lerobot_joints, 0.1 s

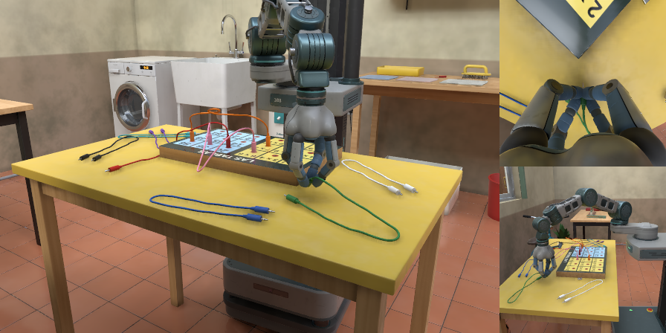R joints 11 -46 62 58 0 60 -46, 645 262 44, 0 0 -100, 15 99 0, 11, tips 0 -11 153, 10 0 152, 0 19 157, -16 0 156. Torso joints 574. Base. Camera 1471 548 349, -85 -44 -31, -46 89 -1
{"j1.pos": 11.4, "j2.pos": -46.2, "j3.pos": 61.7, "j4.pos": 58.4, "j5.pos": -0.2, "j6.pos": 59.7, "j7.pos": -46.5, "grip.pos": 7, "thumb_x.pos": 0.0, "thumb_y.pos": -10.8, "thumb_z.pos": 153.2, "index_x.pos": 9.5, "index_y.pos": 0.0, "index_z.pos": 152.0, "middle_x.pos": 0.0, "middle_y.pos": 19.4, "middle_z.pos": 156.7, "ring_x.pos": -15.8, "ring_y.pos": 0.0, "ring_z.pos": 156.2, "t1.pos": 573.5, "forward.pos": 0.0, "left.pos": 0.0, "turn_left.pos": 0.0}

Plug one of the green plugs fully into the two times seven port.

{"j1.pos": 11.4, "j2.pos": -46.2, "j3.pos": 61.7, "j4.pos": 58.4, "j5.pos": -0.2, "j6.pos": 59.7, "j7.pos": -46.5, "grip.pos": 0, "thumb_x.pos": 0.0, "thumb_y.pos": -7.4, "thumb_z.pos": 151.3, "index_x.pos": 3.6, "index_y.pos": 0.0, "index_z.pos": 148.9, "middle_x.pos": 0.0, "middle_y.pos": 2.3, "middle_z.pos": 147.7, "ring_x.pos": -0.2, "ring_y.pos": 1.0, "ring_z.pos": 148.2, "t1.pos": 573.5, "forward.pos": 0.0, "left.pos": 0.0, "turn_left.pos": 0.0}
